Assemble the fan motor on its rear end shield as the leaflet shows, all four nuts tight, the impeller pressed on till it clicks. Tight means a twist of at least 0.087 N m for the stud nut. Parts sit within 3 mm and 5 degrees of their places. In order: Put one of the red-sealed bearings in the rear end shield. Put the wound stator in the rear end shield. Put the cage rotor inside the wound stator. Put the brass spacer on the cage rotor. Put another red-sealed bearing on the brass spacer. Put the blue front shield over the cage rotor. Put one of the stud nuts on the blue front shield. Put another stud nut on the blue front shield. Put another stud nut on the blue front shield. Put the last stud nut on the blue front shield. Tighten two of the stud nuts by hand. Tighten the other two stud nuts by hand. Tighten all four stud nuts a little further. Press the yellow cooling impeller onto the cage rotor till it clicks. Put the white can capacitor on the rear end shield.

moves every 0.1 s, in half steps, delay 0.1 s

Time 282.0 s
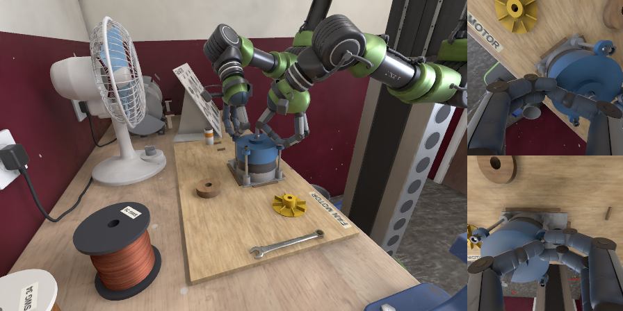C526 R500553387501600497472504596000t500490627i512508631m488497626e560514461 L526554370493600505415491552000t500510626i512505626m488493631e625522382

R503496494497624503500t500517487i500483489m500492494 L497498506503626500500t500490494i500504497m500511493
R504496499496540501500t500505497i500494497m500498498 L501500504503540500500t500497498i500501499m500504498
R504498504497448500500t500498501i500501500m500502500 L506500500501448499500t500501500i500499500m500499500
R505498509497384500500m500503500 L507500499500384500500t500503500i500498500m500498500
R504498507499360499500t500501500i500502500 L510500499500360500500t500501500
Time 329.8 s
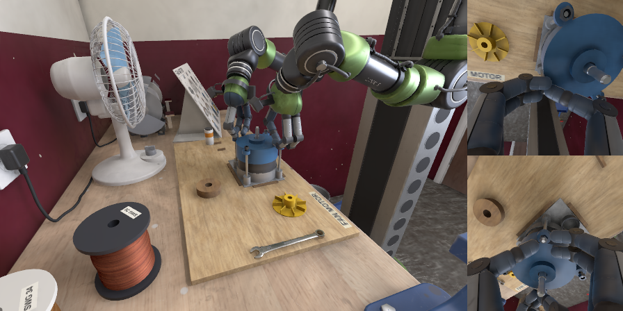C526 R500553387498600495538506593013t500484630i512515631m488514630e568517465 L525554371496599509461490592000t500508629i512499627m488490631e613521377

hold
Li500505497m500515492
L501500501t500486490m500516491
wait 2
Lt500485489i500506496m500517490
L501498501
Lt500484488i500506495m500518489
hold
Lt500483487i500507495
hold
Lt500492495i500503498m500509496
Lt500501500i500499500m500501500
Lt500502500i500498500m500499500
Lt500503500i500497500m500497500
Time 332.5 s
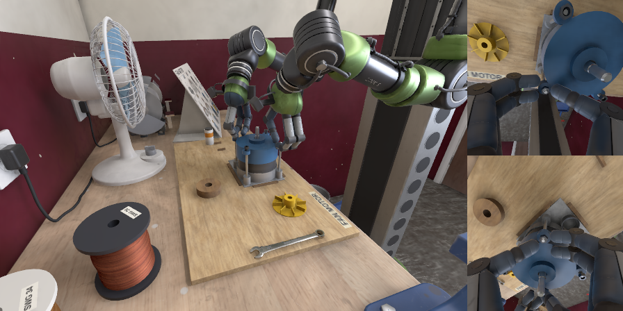C526 R500553387498600495538506593013t500484630i512515631m488514630e568517465 L525554371496599509462490592013t500516630i512485631m488485631e613521377

R503466503500488500500t500499500i500501500m500502501 L501464499500488500500t500501500i500499500m500499500
R507462510500476500500 L496460490500474500500
R512468516500466500500 L489468480500464500500i500499500
R516480523500460500500m500501500 L482480470499456499500
R519488526500456500500 L478490465499454499500
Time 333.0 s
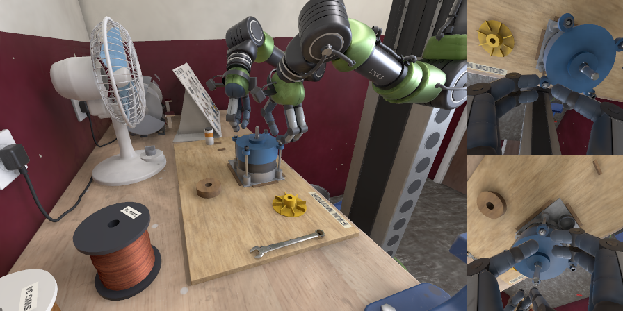C526 R501548388499600495526506596015t500483630i512515631m488516631e567517465 L524548369495599509451490586015t500517630i512485631m488484631e613521377

R520494530500456500500 L475494465499452499500
R522496532500456500500 L473498468499452499500
R525498532500456500500 L468498475499452499500
R526498528501456499500 L468498484499454499500
R528498521501456499500 L468498492497454500500
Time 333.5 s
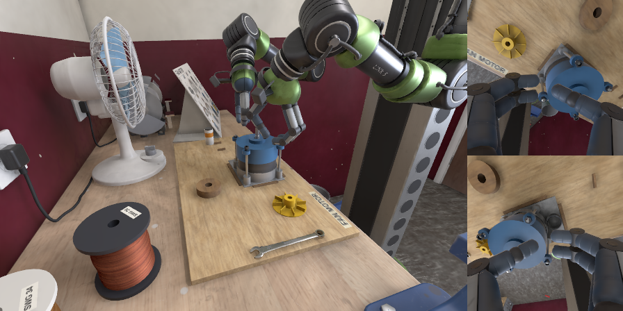C526 R505546394500600494493506600016t500483630i512516631m488516631e568518468 L518547362494600507423491564015t500517630i512484631m488484631e611521376

R528498515501456499500 L467498501496454498500
R528498509500456500500 L467498506497454500500
R528498504500456500500 L466496513499454499500
R530498499500456500500 L466498516499452499500
R531500495501456499500 L466498516499454499500
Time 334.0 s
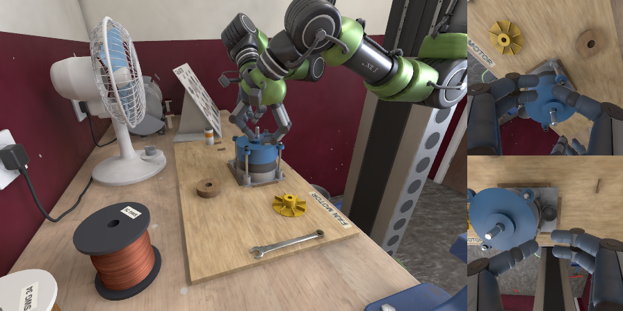C526 R511546397501600495461505592016t500483630i512516631m488516631e567518468 L511547362494600503406493534015t500517630i512484631m488484631e609521377

R531500492501456499500 L474508513497464500500
R531500490501456499500 L484516509497478500500
R531498490500456500500 L493514504499488501500
R530500491499458499500
R526508492499468499500 L501502501
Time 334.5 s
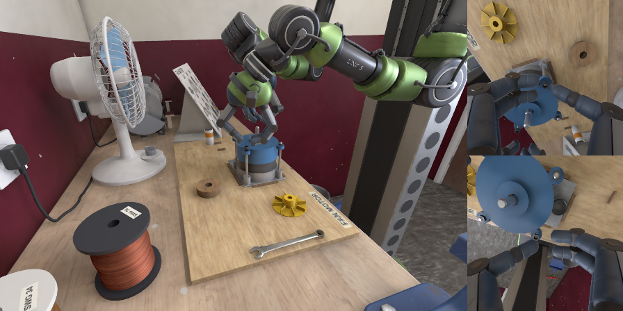C526 R517547395503600497433505574016t500483630i512516631m488516631e566517465 L505549364495600501401495510015t500517630i512484631m488484631e607520378

R517516495500480500500
R510514499500490500500
R504508502
hold
hold
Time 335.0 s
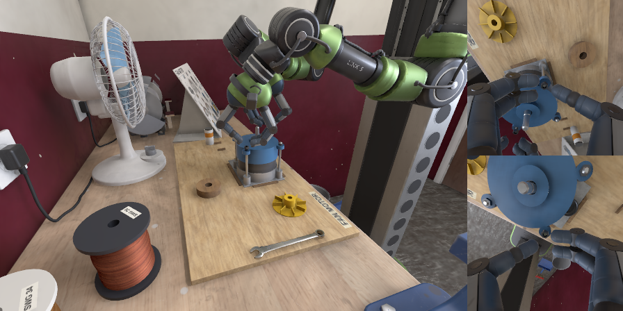C526 R521549394504600497422505563016t500483630i512516631m488516631e566516464 L505549364494600501401494510015t500517630i512484631m488484631e607520378

hold
R503506503t500502499i500498499m500498499 L503506503499504499500t500498499i500502499m500502499
R501514504t500507496i500494497m500494497 L503512503499508499500t500493496i500505497m500506497
R501518504t500504498i500497499m500497499 L503516503t500497498i500502499m500503499
R503516503t500508495i500493497m500494497 L501516501t500492495i500506497m500506497
R503510503t500499502i500500501m500500501 L501512501500502500500t500501502i500499502m500500501
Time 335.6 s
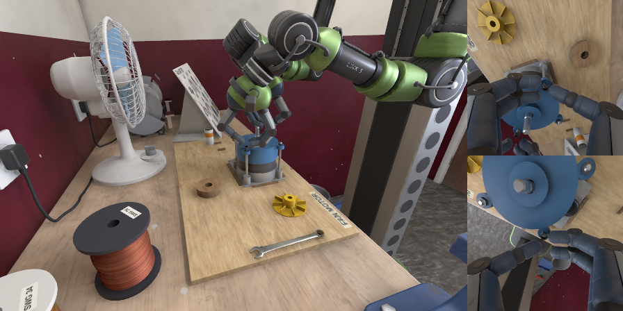C526 R521551394504600497422505563008t500487627i512512629m488512629e566517465 L505551364495600501401495513008t500512627i512487629m488488629e607520378

Rt500508496i500493497m500493497 Lt500492496i500507498m500507497
Rt500498504i500501502m500500502 Lt500502504i500500502m500500502
R501500501t500506497i500495498m500495498 Lt500494497i500506498m500505498
Rt500508495i500492497m500494498 Lt500491494i500506496m500508496
Rt500512492i500489495m500491496 Lt500488491i500510494m500511494
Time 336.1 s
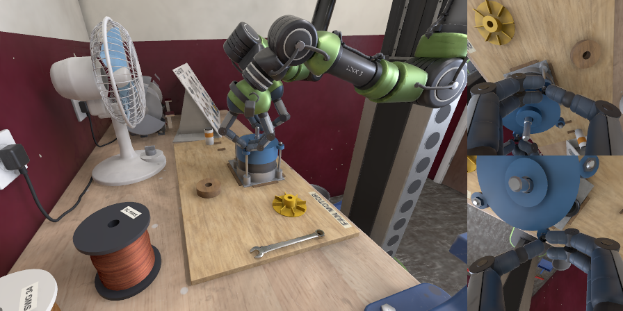C526 R521552394504600497422505563001t500491627i512509629m488509629e567517465 L505552364495600501401495514001t500509627i512491629m488490629e607520378

R501500501500502500500t500519484i500483489m500487492 L501498501500502500500t500481484i500513492m500517489
R501500501500514500500t500522479i500479486m500487491 L501498501500512500500t500478480i500513492m500521486
R503500500500554500500t500523479i500477485m500488492 L501498501500552500500t500477480i500511494m500522486
R504500499500598500500 L499498501500594500500t500477479
R504500496500630500500m500491494 L497498503500626500500i500509494m500523485
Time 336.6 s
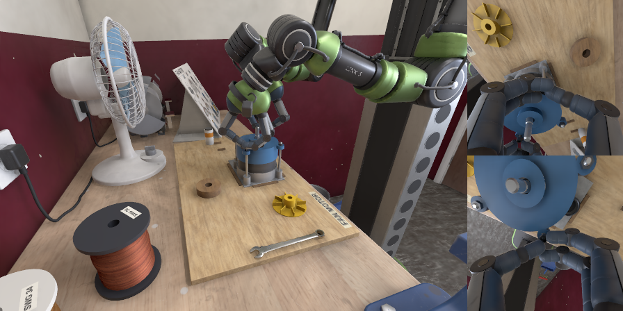C526 R521552394504600497429505570000t500491627i512510629m488498624e568517466 L505552364496600501403495523000t500508627i512502624m488490629e606520377

R504500496500642500500t500524479 L498498504501638501500
R502500496499646501500i500476485 L497498506501644501500
R500500494499630501500t500519485i500481489m500494495 L500498506503628500500t500481485i500506495m500518489
R500500500496550501500t500507496i500493497m500498499 L501498501503548500500t500493496i500502499m500507497
R500500506497456500500t500499500i500501500m500501500 L504498499501454501500t500501500i500499500m500499500
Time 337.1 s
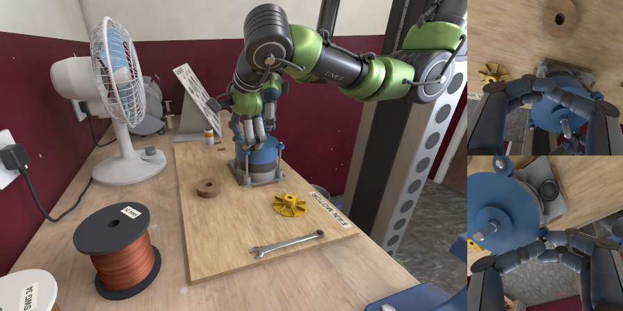C526 R522552393500600497520503598000t500492627i512510630m488497624e580521475 L504552365499600504463496593000t500508627i512503624m488490629e592516371

R498500510497390500500t500498500m500501500 L507500496501388501500i500499500
R498500510500360500500 L510500496501360501500t500501500
R497500508497352500500t500500501i500501500m500505501 L510498496501352501500i500495501
R497498506497358497500t500497502i500497501m500506505 L510498499500360503500t500503502i500494506m500503501
R497496503497402497500i500496501 L504498502498404504500m500504501
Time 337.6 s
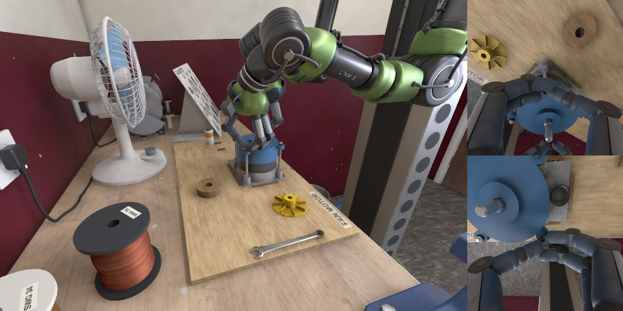C526 R521553394501600497457503590000t500490627i512511630m488499625e573519470 L505553364497600503414496551000t500510627i512501625m488489630e602519375

R499498501497458497500 L501498501498460504500t500502502
R503498500499534499500t500499501i500501500m500502502 L499498501499534501500m500505500
R506500497501592499500t500510494i500493495m500494497 L497498503500592500500t500495497i500503498m500504497
R507500496500628500500t500517488i500488492m500489493 L494498503500628500500t500484488i500511492m500512492
R506498494500642500500t500518487i500486491m500487491 L493498504501642501500t500477479i500518486m500519486
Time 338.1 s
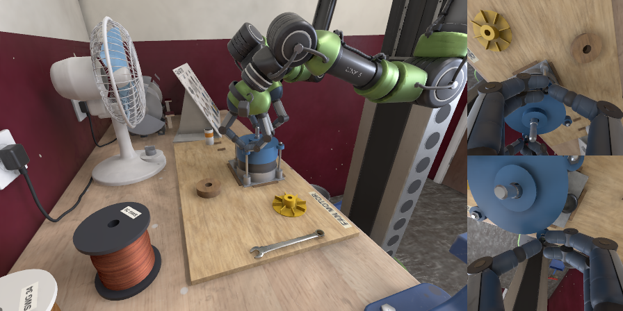C526 R521553394503600497442505581001t500488629i512508630m488504630e570518468 L505553364497600502406496535001t500512629i512496630m488492631e605520377

R506498494499646501500t500517486i500483489m500489492 L494498506503646503500t500477479i500517487m500521484
R503498494497630503500t500514489i500486491m500493495 L496496507503632503500t500482485i500510492m500517488
R501498499497548503500t500505497i500495498m500499499 L498496504501550501500t500494497i500501499m500507497
R501498504497454503500t500499500i500501500m500502500 L503496500501456501500t500501501i500496501m500500501
R501498507499388501500t500498500m500503500 L506498497501388501500t500502501i500495501m500499500
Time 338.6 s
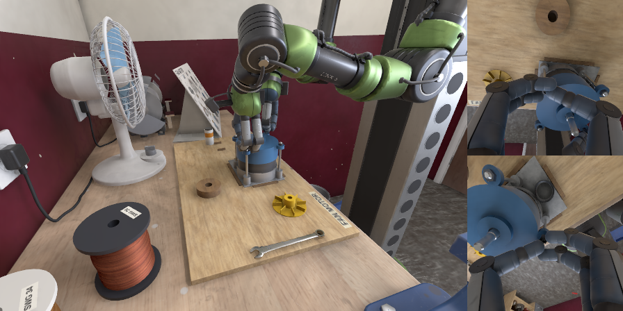C526 R522553393499600496528504596000t500490627i512509630m488497626e581521476 L504553365499600504470496595000t500510627i512504626m488491630e591515371

R498498507499360499500i500502500m500502500 L509498497501362501500
R497498506499352499500i500501500 L508500500501354501500t500499500
R494498506497358497500t500501502i500496500m500504504 L507498499500360503500t500498502i500496504m500505500
R497496503497402497500t500502502m500504504 L504498502500404503500t500497502i500496504m500505500
R499496501497460497500i500495500 L501498501500460503500t500502501m500505500
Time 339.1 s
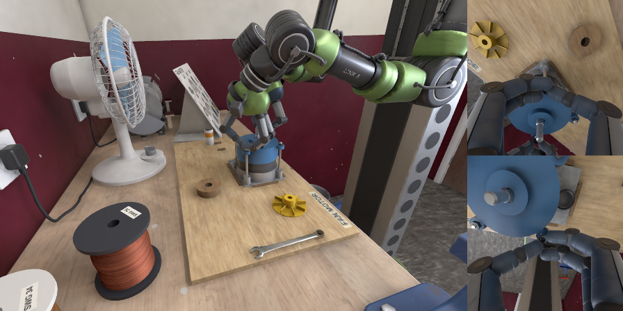C526 R521553394502600497439504579000t500489627i512510630m488500627e570518468 L505553364497600502405496532000t500510628i512499627m488491631e605520377

R504498499501534499500t500503498i500496497m500498499 L500500503499534501500t500499498i500501500m500503497
R506500497501592499500t500513489i500488491m500489492 L497502503499592501500
R507500496500628500500t500516486i500485489m500486490 L494500503500628500500t500496498i500504498m500504497
R507500496499642501500i500484489 L493498504501642501500t500496499
R504498496499646501500t500517487i500482489m500490494 L494498506501646501500i500503499m500505498
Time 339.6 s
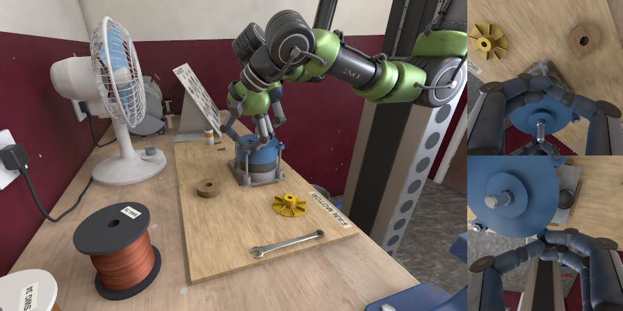C526 R521553394502600497459504591000t500491627i512509631m488498627e573519470 L505553364497600502415496553000t500510628i512498630m488492631e603519375

R503498494497630503500t500513491i500486492m500493496 L496498507501632501500i500502499m500504498
R501498499497548503500t500505497i500495497m500498498 L498498504503550500500t500499499i500501500m500501499
R501498504497456500500t500499500i500501500m500502500 L503500500501456499500t500501499i500498500m500499499
R501498507499388499500t500498500i500502500m500503500 L506500497500388500500t500503500i500497500m500498500
R500500508497362500500 L509500497500360500500
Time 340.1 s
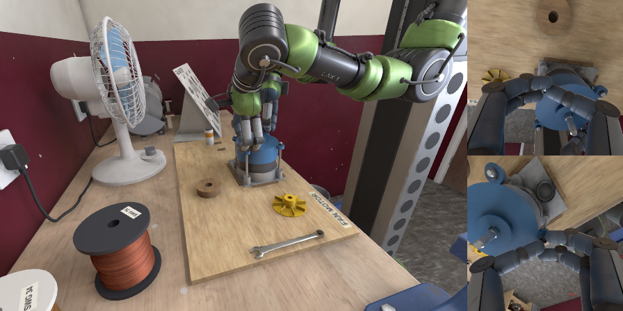C526 R522553393500600496517504598000t500491627i512509631m488497627e580521475 L504553365498600504460495592000t500510628i512499629m488491631e593516371

R498500507497352500500t500501500 L510498499500354503500m500499500
R494498506496358498500t500501501m500509501 L508498500500360503500
R496496504497398497500t500500501m500509502 L504496502498400504500
R499496501t500499502m500509503
Rm500505502 Li500496500
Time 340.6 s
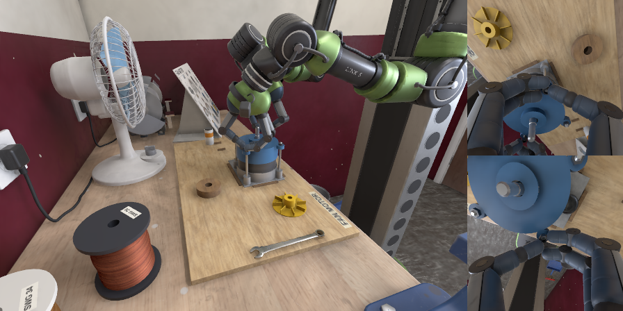C526 R521553394503600496428505569001t500490628i512511631m488504628e568517466 L505553364496600501402496518002t500512628i512497629m488490631e607520378

Lt500498501i500493501
R501498501
Lt500499501
Ri500495500m500496501 Lt500496501i500504501m500505500
R501500501501504501500 L501500501500504500500t500496501
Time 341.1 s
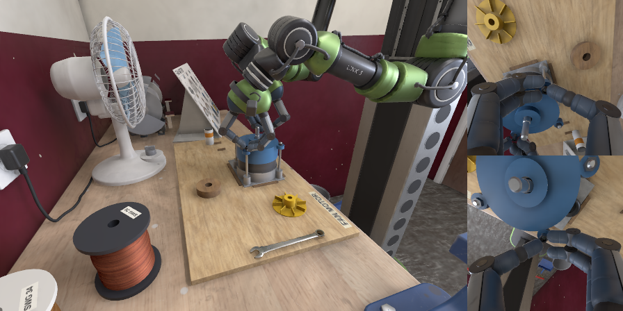C526 R521552394504600497423506563004t500489629i512511631m488509630e567517465 L505552364495600500401495510004t500511629i512491630m488490631e608520378

R503500500501530501500i500495500 L501500501500530500500t500498500m500505500
R504500499501576501500t500505497i500496497m500497498 L499502501501576499500t500495496i500502497m500505496
R507500496500616500500t500516489i500488492m500490493 L496502501501616499500i500502497m500506495
R507500496499638501500t500523479i500481485m500484487 L494502503500638500500t500492495i500504497m500508495
R506500494499644501500t500525477i500478483m500483487 L496500504501646501500
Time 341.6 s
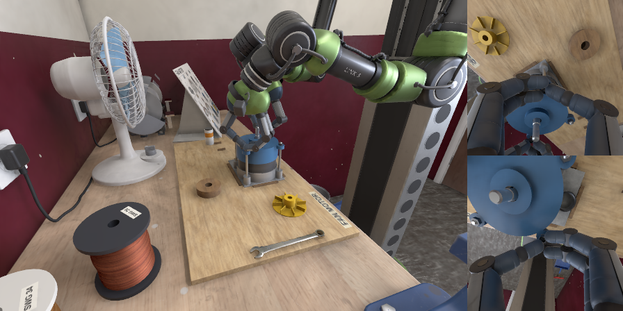C526 R521553394503600497450504586000t500490628i512509631m488503629e571519469 L505552364497600502410496544000t500509629i512496629m488491631e604519376

R504500496499646501500i500476482m500487490 L497500506501648501500t500491496
R503498497496594501500t500514490i500486492m500495496 L498500504503596500500t500496498i500501500m500505498
R503498503496500501500t500500501i500499500m500502500 L501500501503502500500t500500499i500498500m500500499
R501500507497416500500t500498500i500501500m500504500 L506500497501416501500t500502500i500497501m500499500
R500500508499370501500t500497500i500502500m500504500 L507500496500370500500t500503500i500496500m500498500
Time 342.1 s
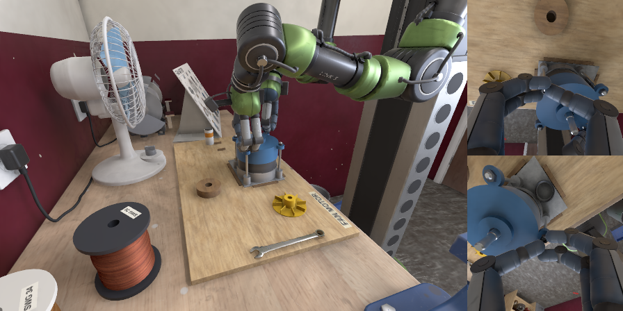C526 R522553393499600496524504597000t500491628i512509631m488497625e580521475 L504552365499600504467496594000t500509629i512498628m488490632e591515371

R497500508497354500500t500499500m500503500 L510500499500356500500
R496498507499350499500 L510500499500352503500
R496496504497378497500t500503502i500494499m500503505 L506498500498378504500t500496501i500501502m500506499
Rt500498502m500503505 Lt500501501
R503498500499498499500 L500498503500498503500i500502502m500506499
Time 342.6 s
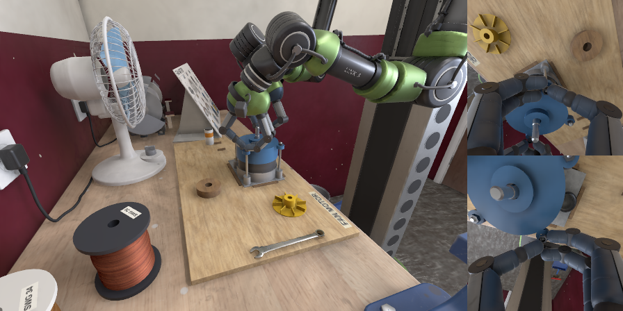C526 R521553394503600497433504574000t500490628i512510631m488502626e569518467 L505553364497600501403496524002t500511629i512494629m488490631e606520377

R504500499500566500500t500503498i500497498m500500501 L500500503500566500500t500497498i500500499m500504497
R507500496501612499500t500505497m500499499 L496500504500612500500t500495497i500500499
R507500496500636500500t500506497i500497497m500498498 L493498504501638501500t500494497i500501498m500504497
R506500494499644501500i500496497 L494498506503646503500i500502499
R506500494499646501500i500495497m500498499 L494498506503648503500t500494497m500505497
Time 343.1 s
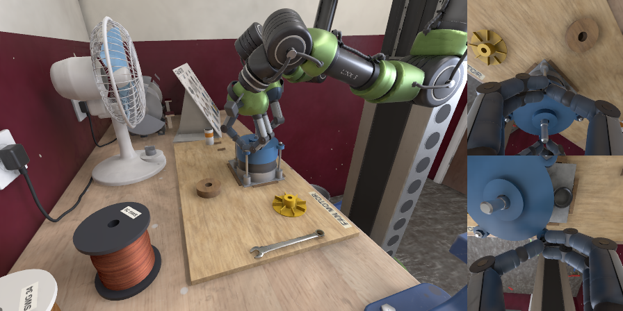C526 R521552394502600497469504595000t500490628i512509631m488503629e574520471 L505553364498600502421497562000t500510629i512496629m488491631e601519375

R504500496497594503500t500502499i500497499m500499500 L497498506503594503500t500497499i500501500m500503499
R504500502496502501500t500499500i500499500m500501501 L500498500501500501500t500501500i500499501m500501500
R503500506497418500500t500498500i500501500m500503501 L504498499500416500500t500502500i500497501m500499500
R501500507500372500500t500498500i500502500 L507500496500372500500t500503500
R497498506499356499500 L510500499500356500500
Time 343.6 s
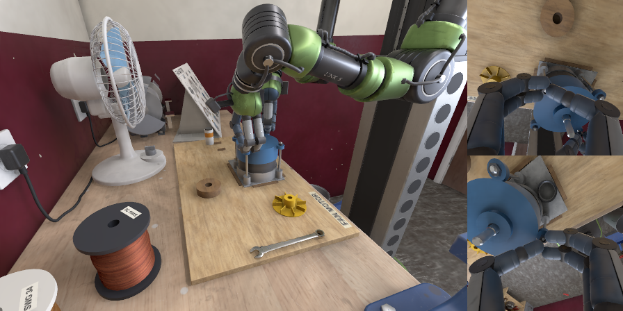C526 R522553393500600496509504600000t500489628i512509631m488503629e579521475 L504553365498600504452496588000t500510628i512496629m488491631e594517372

R494498506499350499500 L510498499500352503500
R496496504497378497500t500499501i500498499m500501501 L506498500500378503500t500501501i500499501m500501499
R497496503497428497500t500502500i500496498m500498500 Lt500497499i500501500m500504498
R501498501499498499500t500502499m500498499 L500496503498498504500
R504498499500566500500t500503498i500496498 L498498504500566503500i500502499
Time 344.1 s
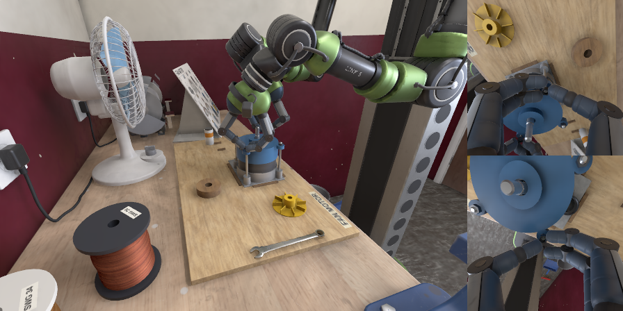C526 R521553394504600497426505567002t500488629i512509631m488505630e568517466 L505553364496600501401496515003t500512629i512494630m488490631e607520378

R509500497500614500500t500503498i500496498m500497498 L496498504499614501500t500498499i500502499m500504498
R507500496500636500500t500503499 L494498503500636500500t500497499i500503499m500504498
R506500494500644500500i500495498 L494498506501644501500
R506500494499646501500t500504498 L494498506503646500500t500496498i500502499m500505497
R504498496497594503500t500502499i500498499 L497498506504594502500t500498499i500501500m500503499
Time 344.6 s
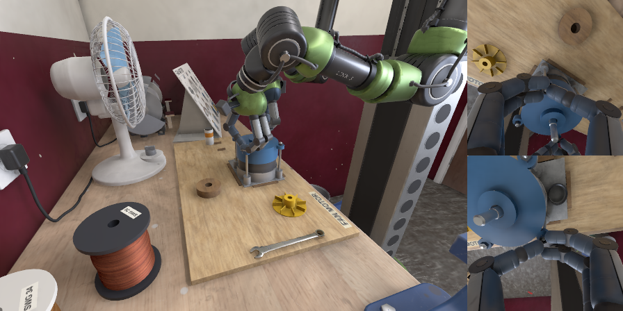C526 R521553394501600497490503599000t500490628i512508630m488501628e577520473 L504553365498600503437496577000t500510628i512497629m488491631e598518373

R503500500497500503500t500500499i500500499m500501500 L500498500503500500500t500501500i500499500m500501500
R501500504497418500500t500499500i500501500m500502500 L503498497500416500500t500502500i500497501m500499500
R501500507499372499500i500501500 L507500496500370500500t500502500
R498498507497356500500 L510498499499354501500i500498500
R496498507497350500500t500499500 L508498500499350501500
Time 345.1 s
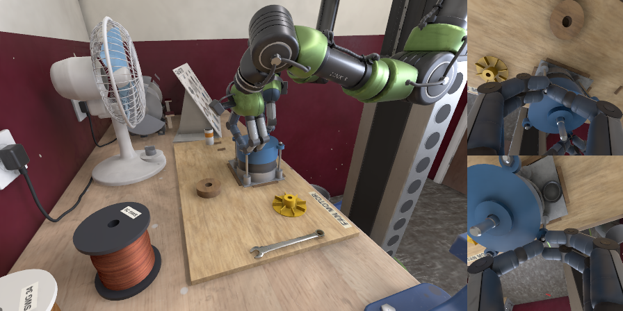C526 R522553394501600496489504599000t500489627i512509630m488503628e577520473 L504553364498600504436496577001t500511628i512496629m488491631e597518373

R496496504497378497500t500497502i500495500m500501502 L506496500498378504500t500502502i500501502m500505500
Rt500501500i500497499m500500501 Li500501502
R501498499500498497500 L500498500498498504500i500498501m500503499
R504498499500566500500t500504498i500497497m500498499 L497498503499566501500t500493496i500504497m500505496
R506498497501614501500t500504499m500498499 L494498503500612500500t500484488i500511492m500513491
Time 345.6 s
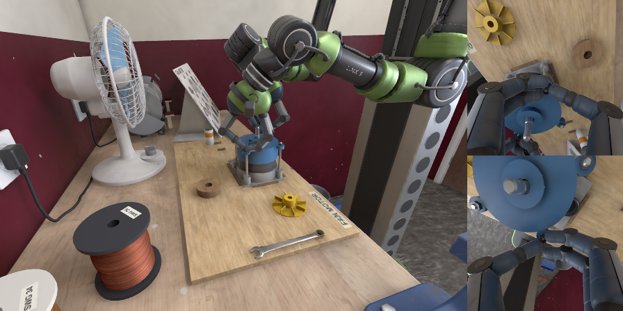C526 R521553394504600496426505568000t500489628i512509631m488503630e568517466 L505553364496600501401496516003t500513629i512495631m488492632e607520378

R507498496501636501500t500501500i500498498m500499500 L491498503501636501500t500476479i500518486m500519485
R506498494499644501500t500501500i500497498m500499500 L493498504501646501500t500477479i500516487m500522483
R503498494499646501500t500502500i500496498m500499500 L494496506503648503500t500477480i500513491m500524483
R502498496497594503500t500501500i500498499 L497496503503596503500t500488491i500506496m500514492
R501498501497502503500t500501500i500501500m500501500 L497496497503502503500t500502501i500498501m500500501
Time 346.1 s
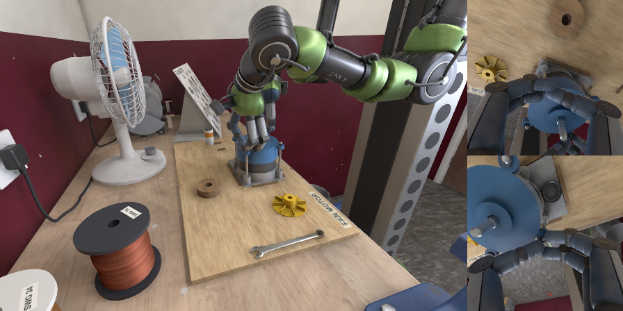C526 R522553393501600497511503599000t500490627i512508631m488502629e579521475 L505553365499600504455496589000t500508625i512504625m488492631e594516372

R500500506499418501500t500499500i500502500m500502500 L497496491501418501500t500504501i500496501m500497500
R498500507500372500500t500497500i500504500m500504500 L500498492499370501500t500505502i500495501m500495501
R497498506499356499500t500496500i500505500m500505500 L504498496499354501500t500505501i500495500m500495500
R496496507497350497500t500494500i500505499m500510500 L508498500500352503500t500505501i500489502m500494500
R497496506497376497500t500493501m500509501 L507496502500378506500t500503501i500487503
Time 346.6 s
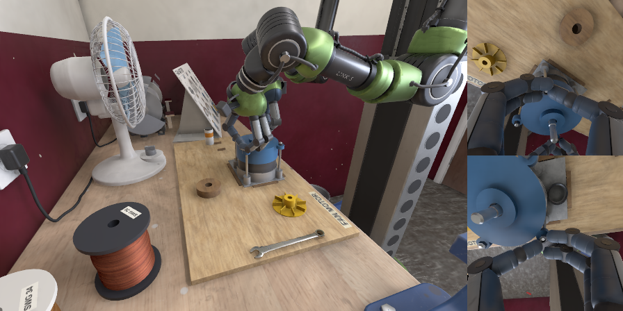C526 R521553394501600497468503595004t500488628i512511631m488505629e574520471 L505553364498600503420497560001t500513627i512500626m488489631e601519375

R498496504497422497500t500497501m500508501 L504496502500426506500t500501502i500489504
R501496501499466499500t500500501 L501496501498468504500i500493503
Rt500502501m500502501 Lt500500501i500496502
hold
hold
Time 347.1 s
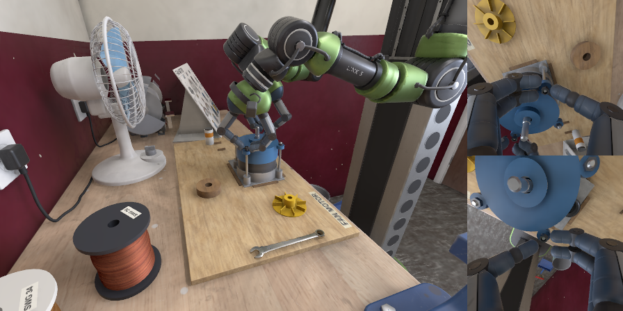C526 R521553394504600497422505563014t500483629i512515630m488514630e567517465 L505553364495600501401495510012t500515629i512487630m488485631e608520378

R503500500500536500500t500503500i500498500m500498500 L501498501499508499500m500501499
R504500499500566500500t500505497i500496498m500496498 L501500501499514499500t500495498i500504499m500505498
R504500499500560500500t500503500i500497500m500497500 L503498500499514499500t500497501i500503501m500504500
R503498500499534501500t500507497i500495498m500495498 L504498502500508500500t500493497i500505498m500506498
Rt500515489i500488493m500488493 Lt500484489i500513493m500513493
